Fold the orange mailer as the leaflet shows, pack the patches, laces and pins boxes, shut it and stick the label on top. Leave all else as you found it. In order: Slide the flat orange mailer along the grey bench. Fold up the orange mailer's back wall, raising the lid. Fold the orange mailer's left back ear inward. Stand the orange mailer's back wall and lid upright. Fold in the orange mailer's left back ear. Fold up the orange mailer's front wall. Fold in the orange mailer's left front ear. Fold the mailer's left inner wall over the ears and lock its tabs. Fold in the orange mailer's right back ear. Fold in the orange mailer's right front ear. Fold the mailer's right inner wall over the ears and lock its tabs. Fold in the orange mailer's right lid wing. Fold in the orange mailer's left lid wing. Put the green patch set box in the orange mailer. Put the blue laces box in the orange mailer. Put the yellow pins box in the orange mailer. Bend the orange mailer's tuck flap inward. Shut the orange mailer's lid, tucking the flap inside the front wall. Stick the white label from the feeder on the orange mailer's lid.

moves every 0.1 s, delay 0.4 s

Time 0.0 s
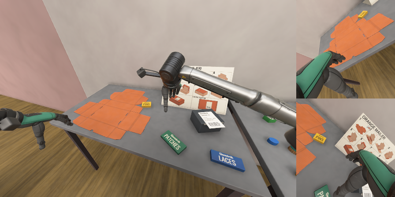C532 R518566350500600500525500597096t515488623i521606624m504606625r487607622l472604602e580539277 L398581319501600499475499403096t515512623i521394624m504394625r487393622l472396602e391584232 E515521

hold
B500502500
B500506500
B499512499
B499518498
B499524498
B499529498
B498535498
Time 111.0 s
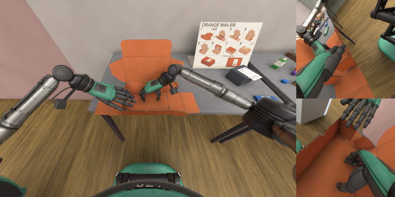C551 R503613341500600502400500498062t515509624i521585625m504588625r488589621l473589609e589563287 L458598319503599514400503502030t555396574i527356596m504347602r482355597l461377585e389572252 E500543

L506518470501487485500e512506437
L507519471501487486500e519506438
L509521474500487487500e525507443
L515525479500489490500
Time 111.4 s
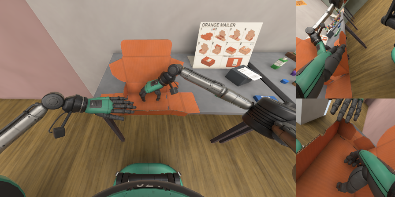C551 R503613341500600502400500498062t515509624i521585625m504588625r488589621l473589609e589563287 L460604307520596518404523483030t555396574i527356596m504347602r482355597l461377585e384570229 E500543

L525531488
L528529498498500500500
L518512510493503504500
L505496517491503506500
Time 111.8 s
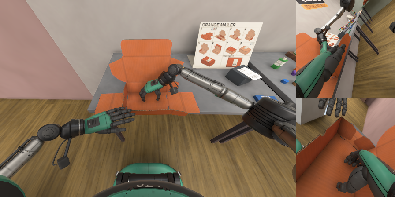C551 R503612341500600502400500498062t515509624i521585625m504588625r488589621l473589609e589563287 L463611297533591524414540468030t555396574i527356596m504347602r482355597l461377585e392573204 E500543

L498491516492502505500
L499496507l499500500
L503506493504499496500
L504512485508498494500l497499499
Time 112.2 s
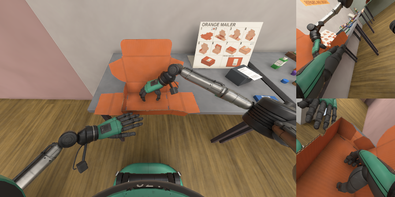C551 R503612340500600502400500498062t515509624i521585625m504588625r488589621l473589609e589563287 L473620295534592520416539463030t555396574i527356596m504347602r482355597l461377585e396578204 E500543

L502510489506498496500l499500500
hold
L500501502l501500500
L501501501499500500500
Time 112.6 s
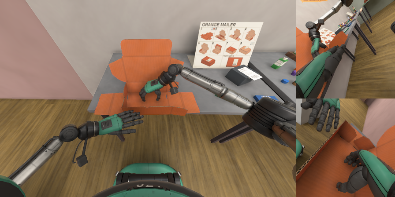C551 R503612340500600501400500498062t515509624i521585625m504588625r488589621l473589609e589563287 L473619295534592520416539463030t555396574i527356596m504347602r482355597l460377585e395579209 E500543

L497494501
L487478502498502500500
L479467504496506500500
L475470508493511500500
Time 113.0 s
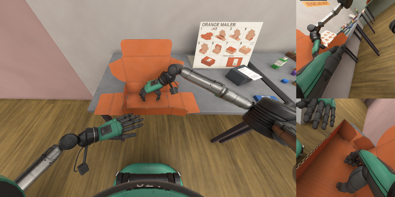C551 R503612340500600502400500498062t515509624i521585625m504588625r488589621l473589609e589563287 L473621294536590524417542464030t555396574i527356596m504347602r482355597l460377585e397578203 E500543

L475477512490515500500
L474480514489517500500
L475481516489517500500
L478483519490517500500
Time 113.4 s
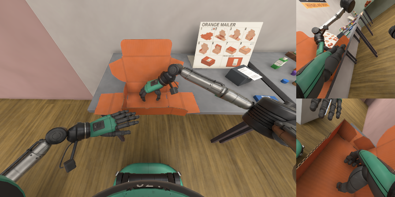C551 R503612341500600502400500498062t515509624i521585625m504588625r488589621l473589609e589563287 L468613294537591520416542466030t555396574i527356596m504347602r482355597l460377585e393574204 E500543

L484487526491514500500
L492493537495508501500
L499498547
L505502555
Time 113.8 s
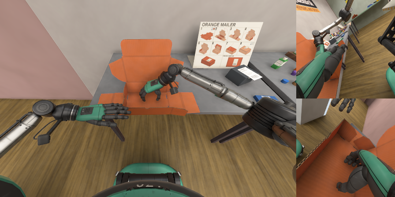C551 R503612340500600502400500498062t515509624i521585625m504588625r488589621l473589609e589563287 L458604297540592499410539480030t555396574i527356596m504347602r482355597l460377585e385571220 E500543

L507503558
L507505556500500500500
L506509548
L504515533
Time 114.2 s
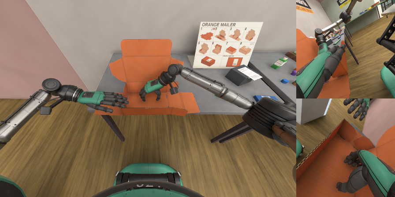C551 R503612340500600502400500498062t515509624i521585625m504588625r488589621l473589609e589563287 L454600313539591486408537490030t555396574i527356596m504347602r482355597l460377585e387573240 E500543

L502518518
L500515505
L500511498
L501508493
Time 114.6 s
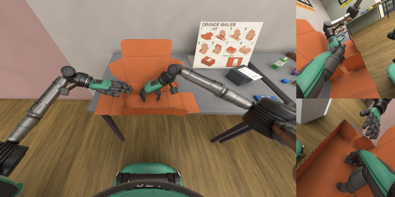C551 R503612340500600502400500498062t515509624i521585625m504588625r488589621l473589609e589563287 L457602331539591485408538491030t555396574i527356596m504347602r482355597l460377585e398577259 E500543

L502506491
L502506491
L501505492
L500501497
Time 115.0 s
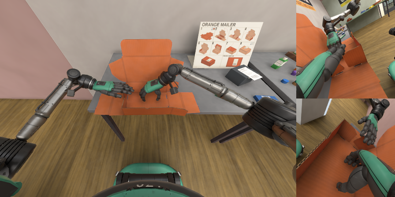C551 R503612340500600502400500498062t515509624i521585625m504588625r488589621l473589609e589563287 L457608335539591486408538490030t555396574i527356596m504347602r482355597l460377585e401578262 E500543

L500497501
L499495504
L499494504
L499493503
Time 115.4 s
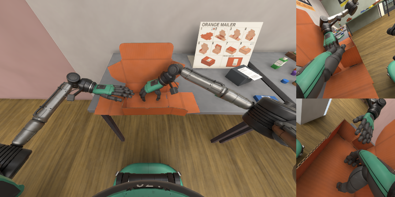C551 R503612341500600502400500498062t515509624i521585625m504588625r488589621l473589609e589563287 L458610330539591486408538490030t555396574i527356596m504347602r482355597l460377585e399579258 E500543

L500490498
L500483490
L500482486
L500489491
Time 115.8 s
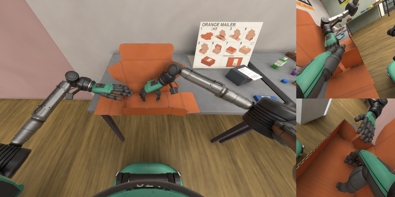C551 R503612340500600502400500498062t515509624i521585625m504588625r488589621l473589609e589563287 L457608331539591486408538490030t555396574i527356596m504347602r482355597l460377585e399579258 E500543

hold
hold
L501501502
hold
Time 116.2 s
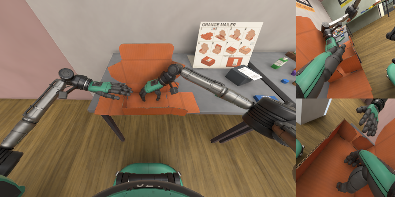C551 R503612341500600502400500498062t515509624i521585625m504588625r488589621l473589609e589563287 L457601327538591487408537490030t555396574i527356596m504347602r482355597l460377585e396577256 E500543

L493498503501499502500
L474492508502497507500
L456487513504496512500
L448484515505495514500
L448484515505495514500
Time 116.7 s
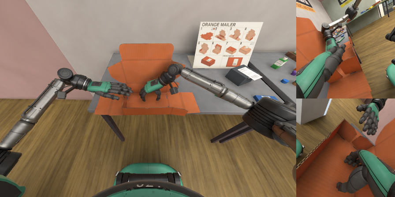C551 R503612340500600502400500498062t515509624i521585625m504588625r488589621l473589609e589563287 L457601327539591486408538490030t555396574i527356596m504347602r482355597l460377585e395577255 E500543

L449485515505495514500e484475499
L454485519505495513500
L464484526504496511500
L478485535502498507500
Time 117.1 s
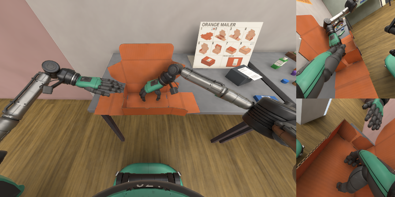C551 R503612340500600502400500498062t515509624i521585625m504588625r488589621l473589609e589563287 L442596330526596493404525487030t555396574i527356596m504347602r482355597l460377585e390571255 E500543

L493485542501499504500
L508488541
L521493530
L528499518
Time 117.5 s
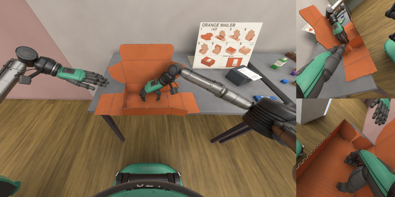C551 R503613341500600502400500498062t515509624i521585625m504588625r488589621l473589609e589563287 L423590338509600501402509481030t555396574i527356596m504347602r482355597l460377585e386563257 E500543

L529501509
L528501505
L527501503
L526501503500501500500
